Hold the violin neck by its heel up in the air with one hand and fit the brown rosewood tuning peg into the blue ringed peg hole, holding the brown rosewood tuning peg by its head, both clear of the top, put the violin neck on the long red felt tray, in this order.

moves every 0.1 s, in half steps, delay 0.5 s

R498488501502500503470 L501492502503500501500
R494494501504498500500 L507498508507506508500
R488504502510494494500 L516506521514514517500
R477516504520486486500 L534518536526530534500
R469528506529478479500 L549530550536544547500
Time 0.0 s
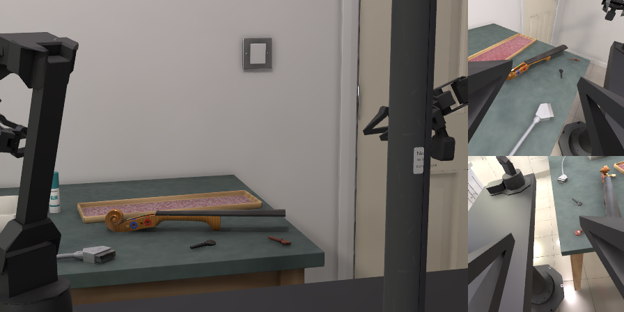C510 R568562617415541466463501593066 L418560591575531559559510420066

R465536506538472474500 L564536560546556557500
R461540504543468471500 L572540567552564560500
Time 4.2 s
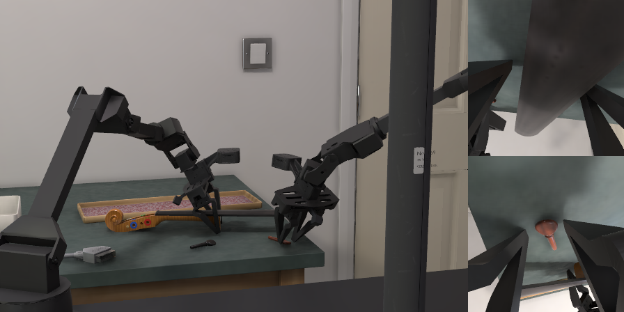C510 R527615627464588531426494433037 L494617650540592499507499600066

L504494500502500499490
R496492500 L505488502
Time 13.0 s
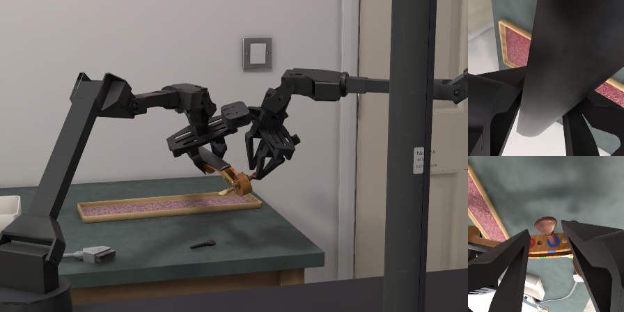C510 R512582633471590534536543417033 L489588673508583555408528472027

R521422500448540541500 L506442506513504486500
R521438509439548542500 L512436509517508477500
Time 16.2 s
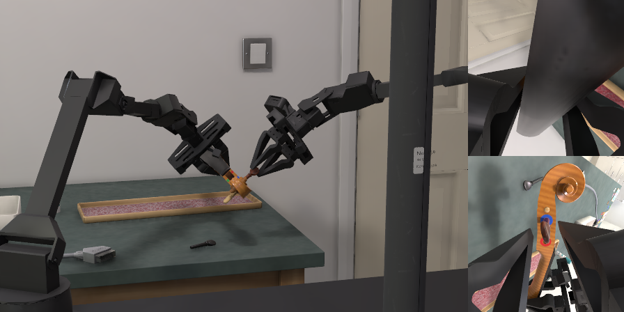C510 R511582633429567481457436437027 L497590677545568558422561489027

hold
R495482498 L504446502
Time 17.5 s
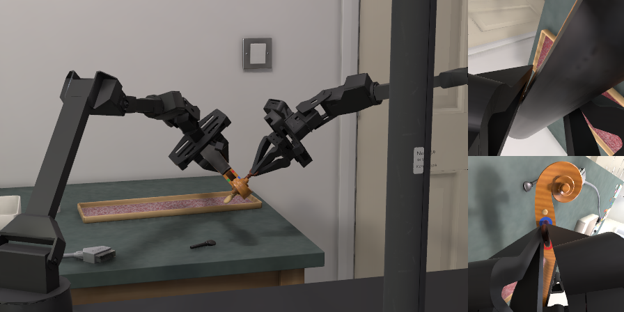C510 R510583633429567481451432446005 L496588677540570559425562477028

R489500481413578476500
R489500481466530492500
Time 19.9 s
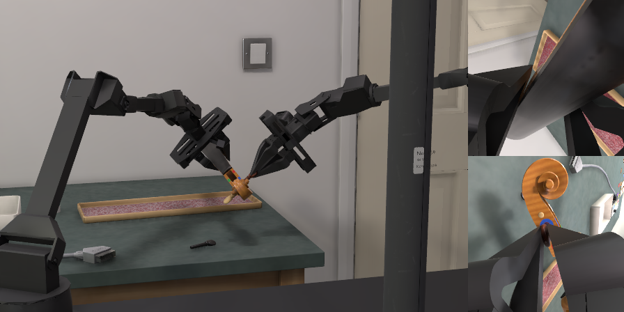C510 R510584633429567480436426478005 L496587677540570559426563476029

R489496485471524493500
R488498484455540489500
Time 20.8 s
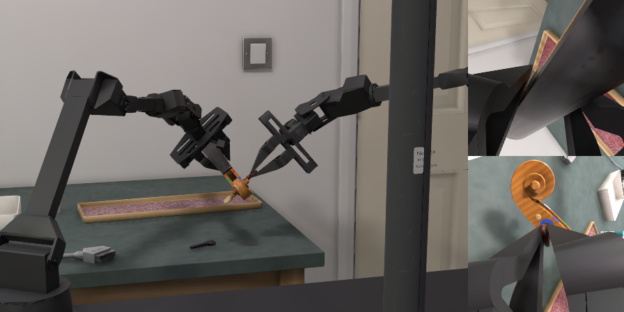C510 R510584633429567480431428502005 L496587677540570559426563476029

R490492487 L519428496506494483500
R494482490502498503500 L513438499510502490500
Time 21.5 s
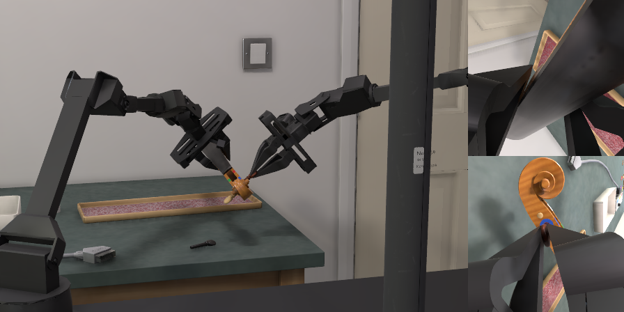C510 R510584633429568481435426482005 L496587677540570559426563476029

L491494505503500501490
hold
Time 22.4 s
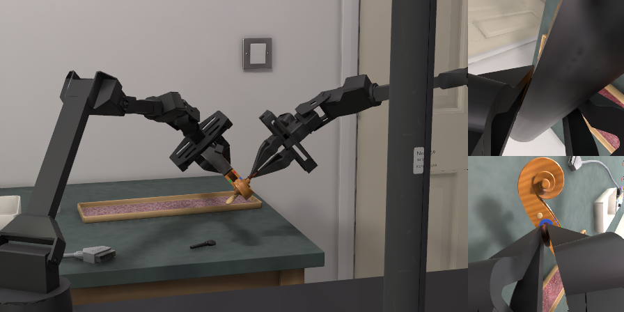C510 R510584633429568480434427482005 L497588677543569558423562483026

R509442500505500509500 L507454501508500493500
R519442501504500507517 L507450501507502496500
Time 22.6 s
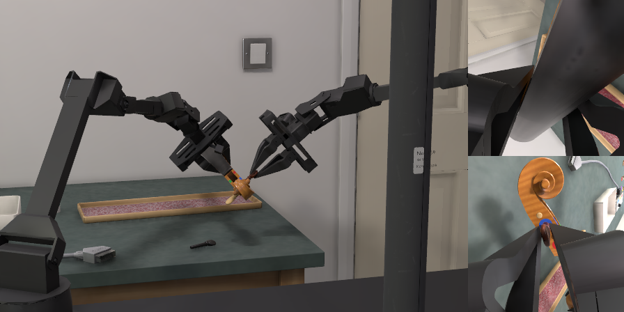C510 R510584633429568480435426482022 L497589677543569558423561484026

R529436502 L501460502505508502500
R537426504 L493466499506518510500
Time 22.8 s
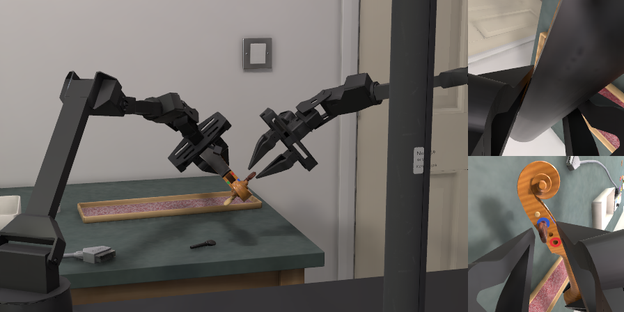C510 R510583633429567481435426482023 L496589677542569558422561484026

R543416508 L485468497508526518500
R547408510 L475472496507532524500
R550408511 L469476494507536528500
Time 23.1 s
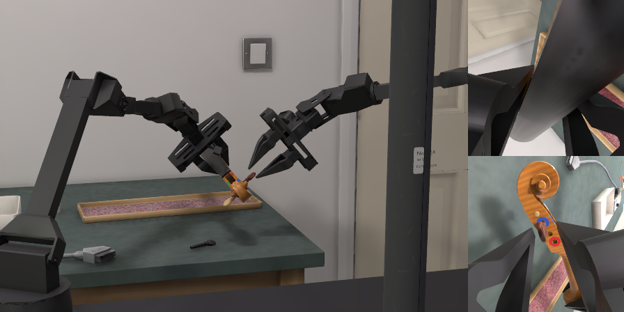C510 R510583633429567481435426482023 L496589677543569558422561484026

R549410509 L467474494507536528500
R546414508 L467474494508536530500
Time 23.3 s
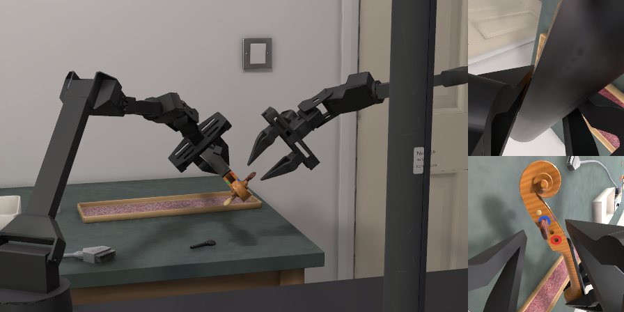C510 R512582633429568480435426482040 L496589677543570557422561485026

R541420507 L467476494507536528500
R537426504 L468476495508538530500
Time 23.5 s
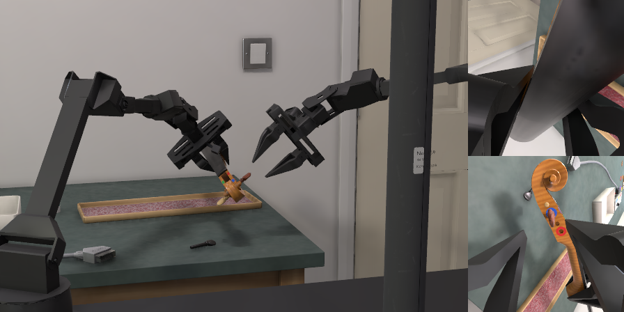C510 R514580634429568480434427482040 L496588676543571555418557491026

R531432503506500506500 L469478497508538530500
R527436503 L469478502510538529500
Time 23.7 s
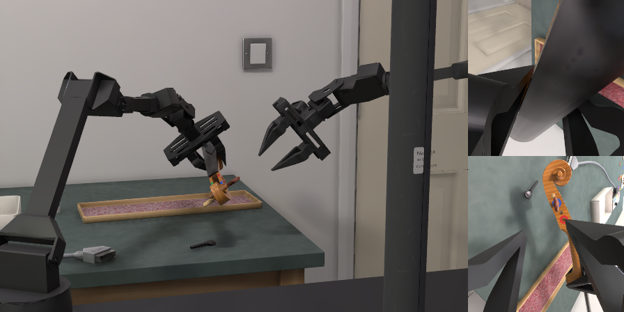C510 R518577635429568480435426482040 L494588675543574551413550500026

R522442502 L470478503511538528500
L472478507514538529500
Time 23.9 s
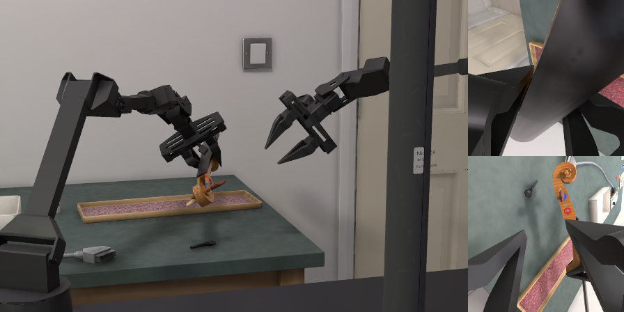C510 R521574636429568480435426482040 L491588674541578547410542509026

R508454498 L474478510516538528500
R503462498504500507500 L476480514518538527500
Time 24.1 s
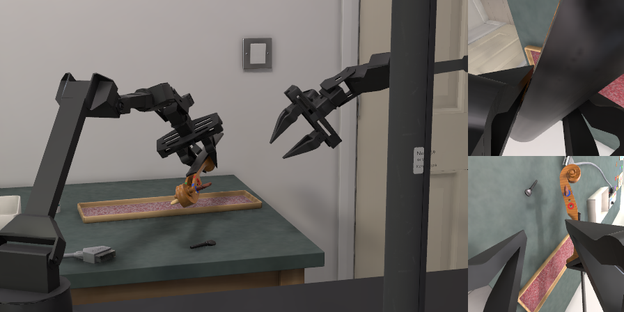C510 R523572636429568480435426482040 L489588673540581544408535519026

R501464497 L476480518519538526500
L478482522521538525500
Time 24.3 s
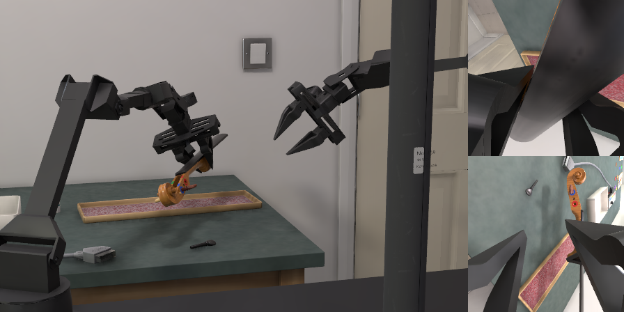C510 R525570637429568480435427482040 L486589673537584540408526529026

L478482526523538524500
L481480531524538523500
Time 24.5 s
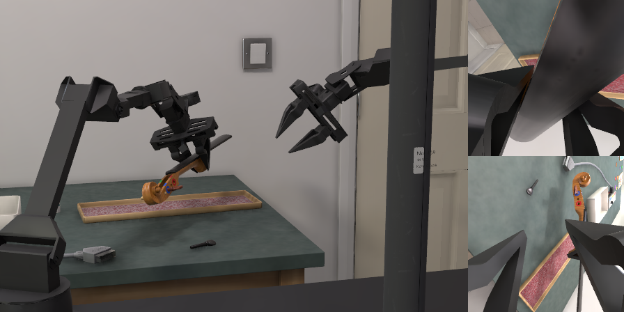C510 R526569637429568480434427482040 L484589673534586538410518540026

L481480536526536522500
L483480539528536521500
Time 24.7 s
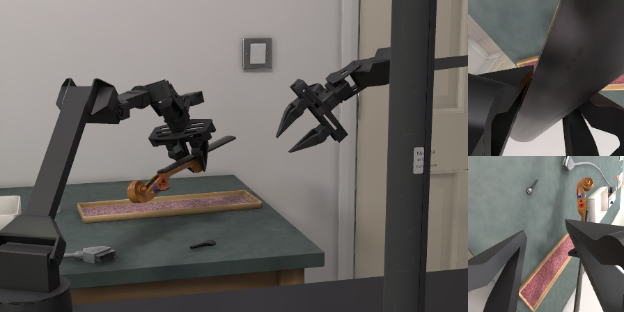C510 R526569637429568480434427482040 L482589673532587537414510550026

L484482541530538520500
L488480544529538518500
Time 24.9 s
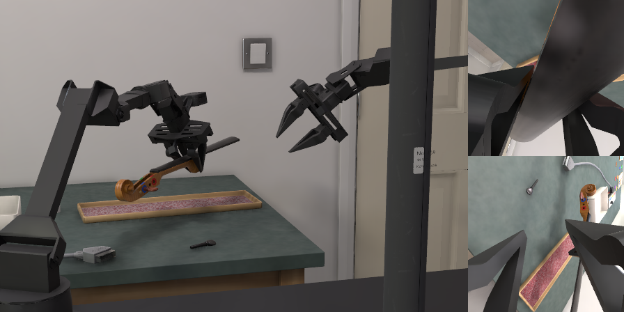C510 R526569637429568480434427482040 L481589674529588538419501559026

L488480544529538518500
L488480544529538518500
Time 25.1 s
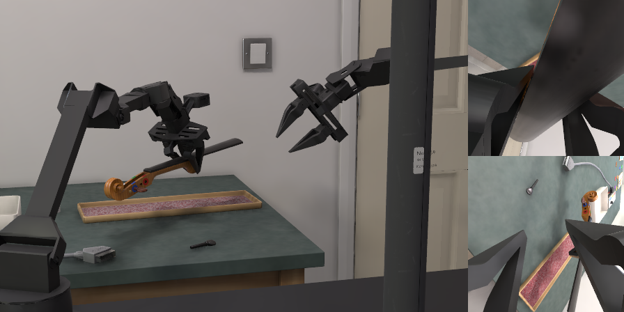C510 R526569637429568480434427482040 L479590676528588539427493568026

L487480542530536517500
L486478540529534515500
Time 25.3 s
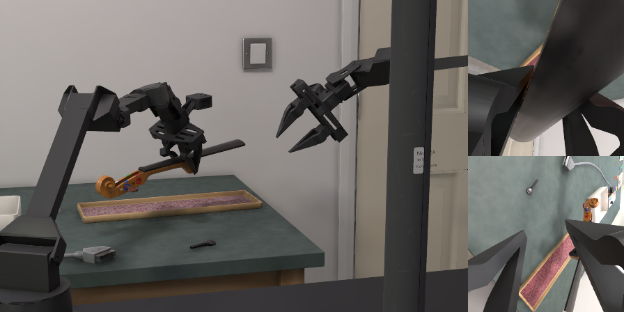C510 R526569637429568480434427482040 L478590678526587541435485574026

L488476536526530513500
L490476531522524510500
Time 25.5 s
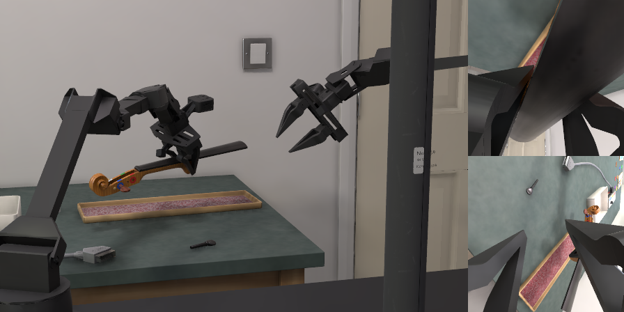C510 R526569637429568480434427482040 L477591681526586543444476580026

L493474525517516506500
hold
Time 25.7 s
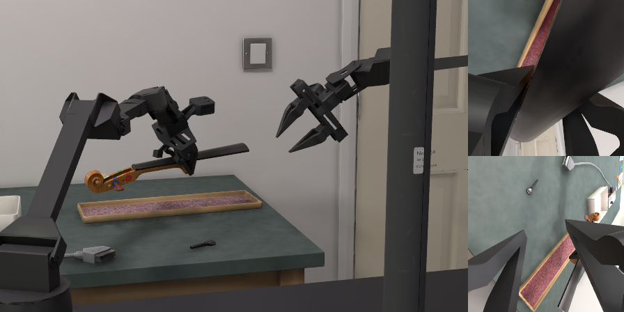C510 R526569637429568480434427482040 L476592683526585545455469584026

hold
hold
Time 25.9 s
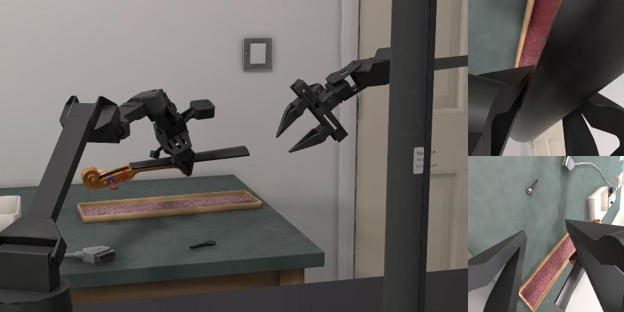C510 R526569637429568480434427482040 L475592686526584548465462586026

L500470509508502498500
hold
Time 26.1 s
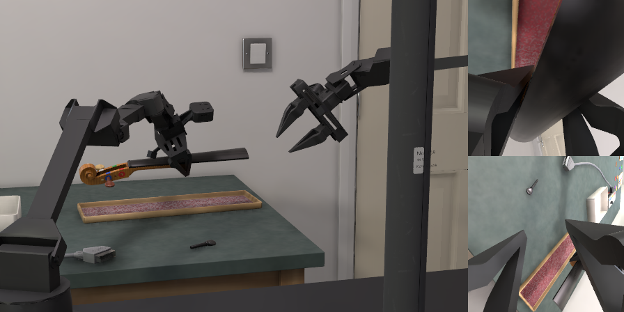C510 R526569637429568480434427482040 L474593688527583550474457586026

hold
L501496511507500501500
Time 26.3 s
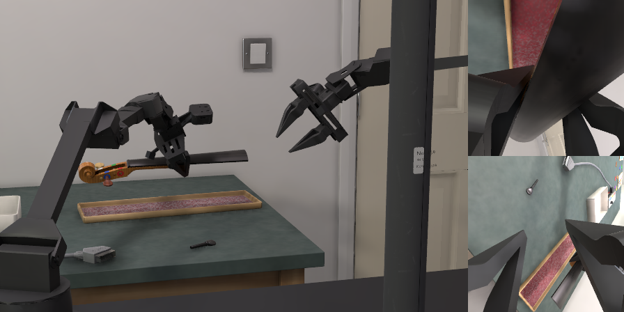C510 R526569637429568480434427482040 L474593689527582550477455586026

L504520516507498501500
L509542527510498501500
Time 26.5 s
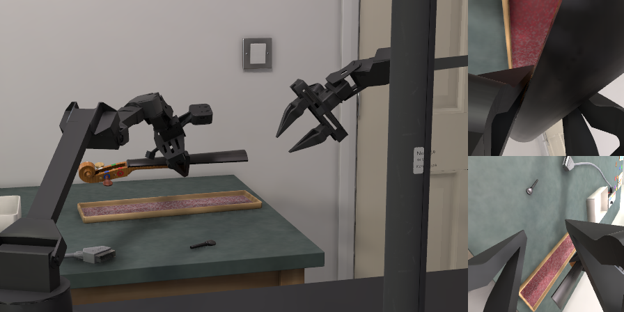C510 R526569637429568480434427482040 L474593689527582551477454586026

L512556533512496500500
L513554532
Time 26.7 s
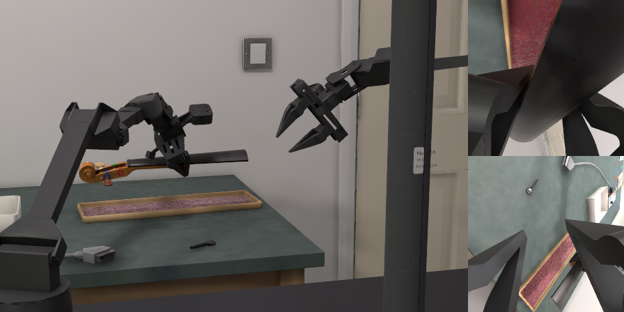C510 R526569637429568480434427482040 L474593689528582551478454586026

L512538530512498500500
L512524525511500499500
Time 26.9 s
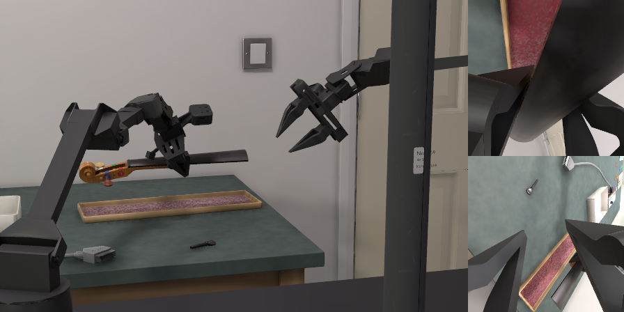C510 R526569637429568480434427482040 L474594690527581551478453586026

L512512521
L510504517
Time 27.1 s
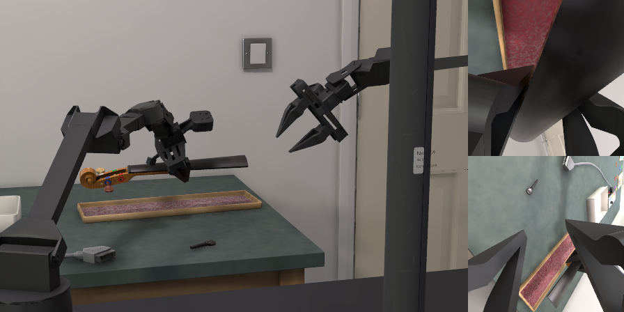C510 R526569637429568480434427482040 L474599692526581553477452585026

L509500516
L507490512
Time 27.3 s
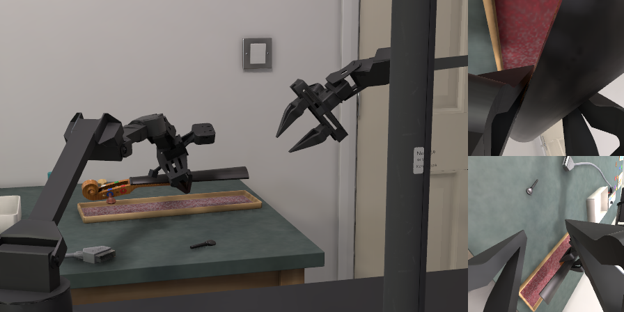C510 R526569637429568480434427482040 L475605694526580554477451584026

L506486510
hold
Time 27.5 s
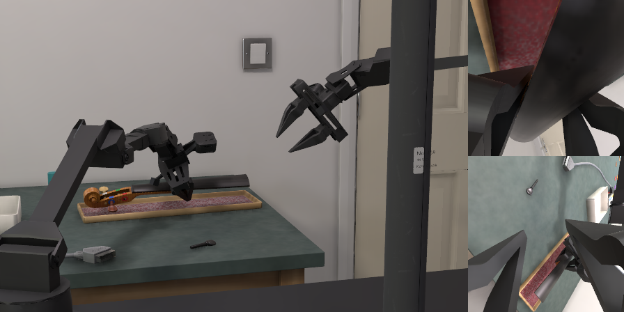C510 R526569637429568480434427482040 L475610695525580554477451584026

hold
L506482506505500497510
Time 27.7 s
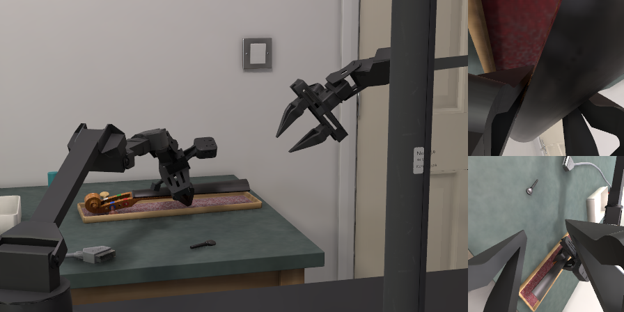C510 R526569637429568480434427482040 L475612696525580555477450584026

hold
L505480504
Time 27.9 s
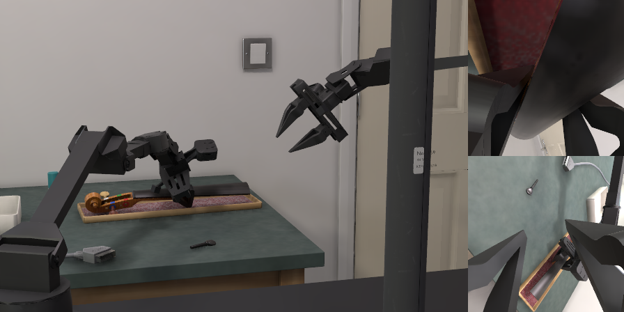C510 R526569637429568480434427482040 L476613696525579555477449583026

L502450508508500498500
L500420512512498498504
L497408515517498497500
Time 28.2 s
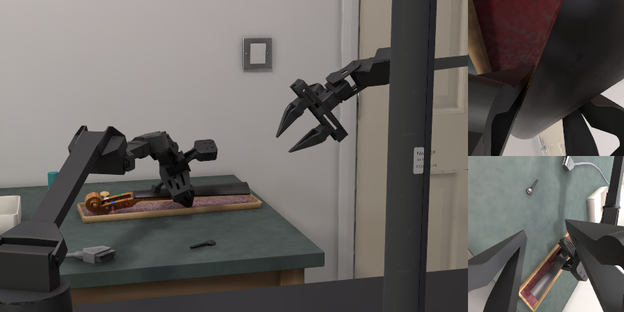C510 R526569637429568480434427482040 L476613696525579555477449583026

L495402516517498497505
L493392516519498496500
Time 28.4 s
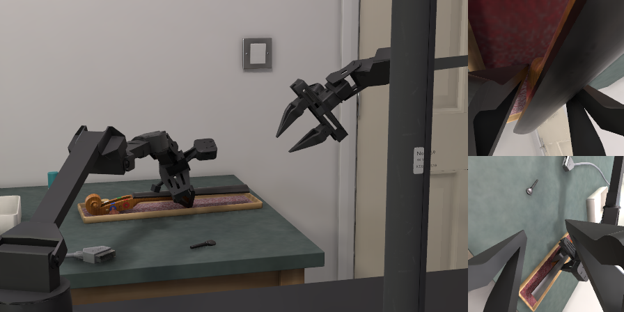C510 R526569637429568480434427482040 L476613697526579556476449582036

L492382514519498496504
L488372511
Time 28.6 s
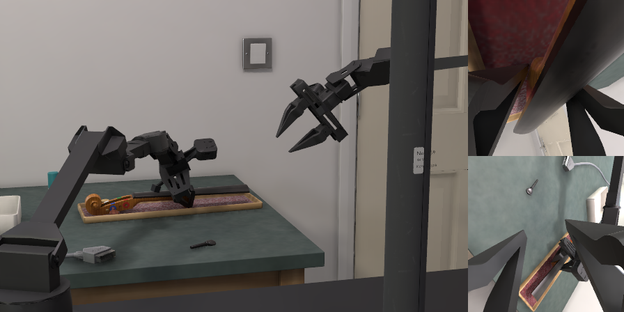C510 R526569637429568480434427482040 L476613697526579556477449583036

L488368507517498497500
L485370502512500498500
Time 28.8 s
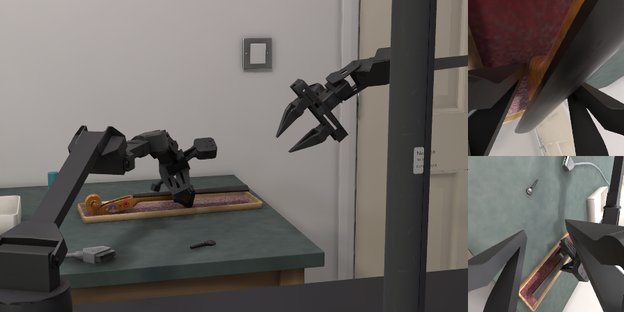C510 R526569637429568480434427482040 L475612697525579556476448582040

L486368492
L493358472
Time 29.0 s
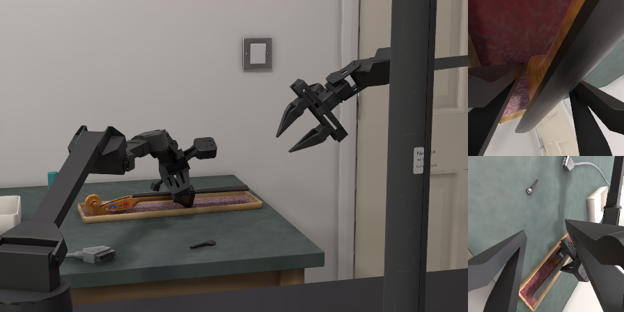C510 R526569637429568480434427482040 L475612697525578557476448582045

L504346450
L515350429
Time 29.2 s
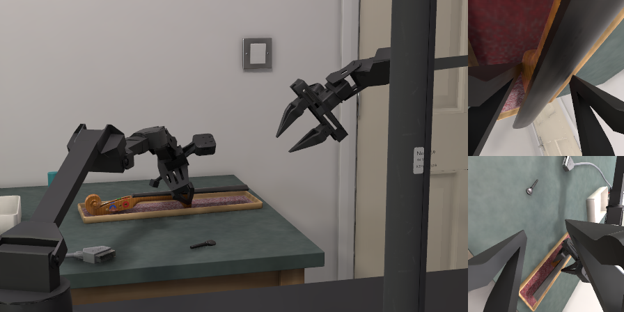C510 R526569637429568480434427482040 L475609698525577558476447581049

L524362417
L526380423
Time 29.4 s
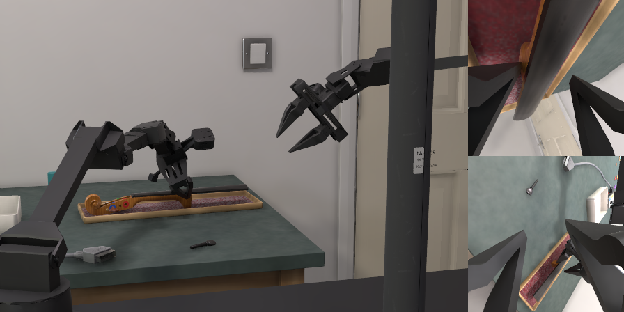C510 R526569637429568480434427482040 L474605697524577558476446581049

L522398437
L513412458511500496500
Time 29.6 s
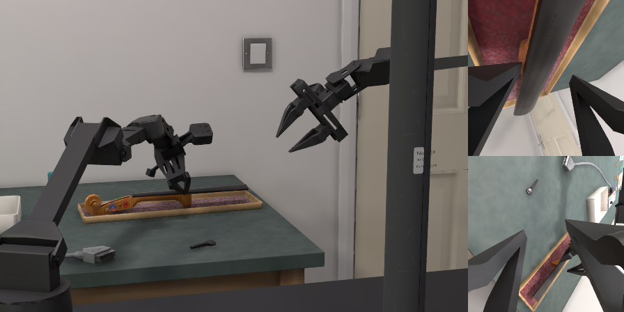C510 R526569637429568480434427482040 L473602696524578558477447582049

hold
hold
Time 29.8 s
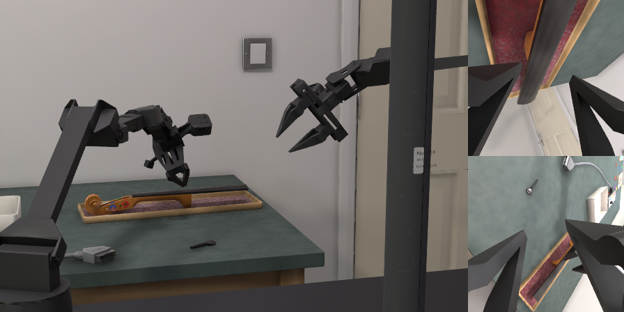C510 R526569637429568480434427482040 L473596691524578558476447581049

hold
hold
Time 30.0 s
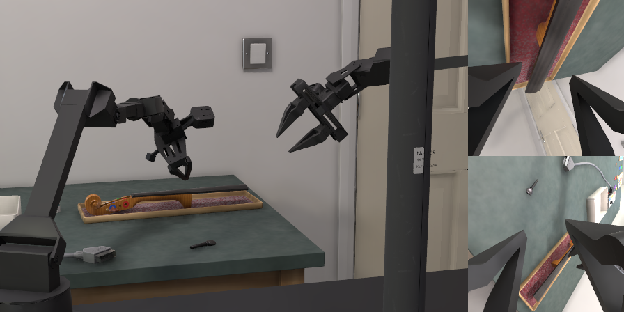C510 R526569637429568480434427482040 L475591685524577558476446581049

hold
hold
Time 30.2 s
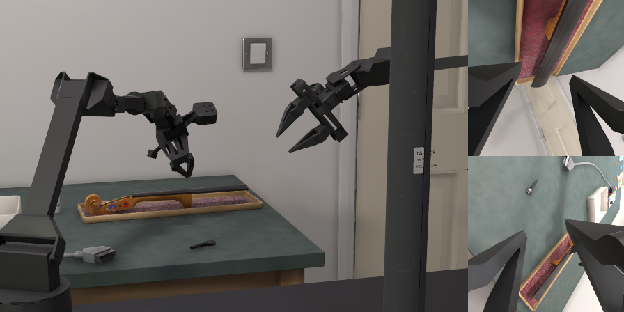C510 R526569637429568480434427482040 L476589681524577558476446581049

hold
hold
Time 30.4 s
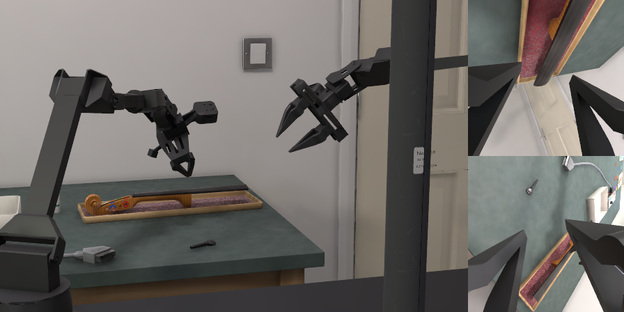C510 R526569637429568480434427482040 L476589680524578558476447581049

hold
hold
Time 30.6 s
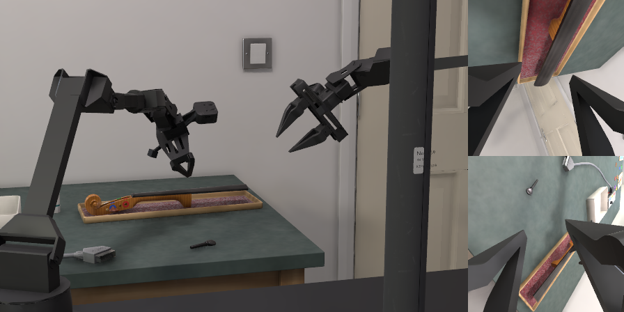C510 R526569637429568480434427482040 L476589680524578558476447581049

hold
hold
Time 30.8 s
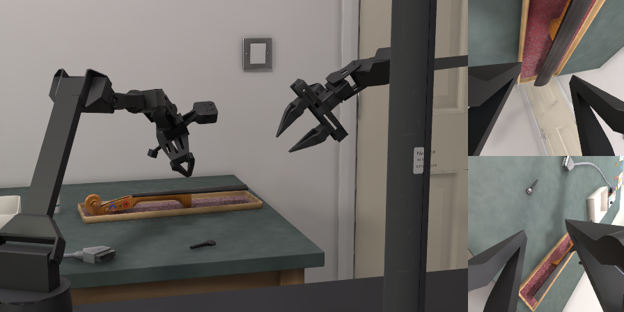C510 R526569637429568480434427482040 L476589680524578558476447581049

hold
hold
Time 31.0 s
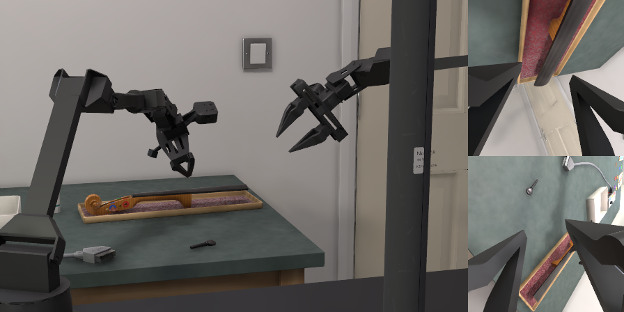C510 R526569637429568480434427482040 L476589680524578558476447581049

hold
